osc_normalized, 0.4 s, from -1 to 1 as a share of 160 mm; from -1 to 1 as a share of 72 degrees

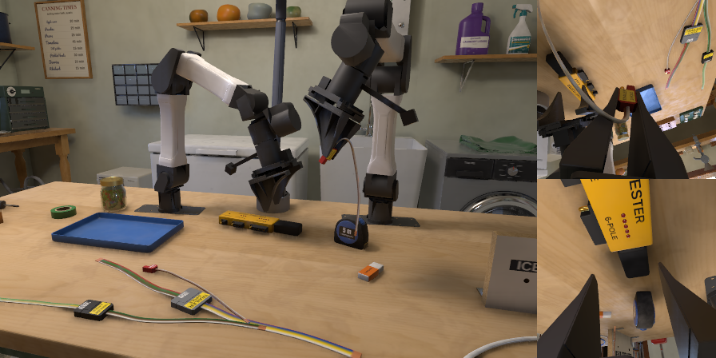R 175 16 72, 12 36 -93, -96 28 -1, 61. L 353 151 232, 1 -47 -88, 76 -57 31, 17. Camera 985 130 333, -96 -14 -24, -15 99 0

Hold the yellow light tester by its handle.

[-0.018, 0.027, -0.038, 0.014, 0.002, -0.005, -0.64, 0.000, 0.000, 0.000, 0.000, 0.000, 0.000, 0.82]
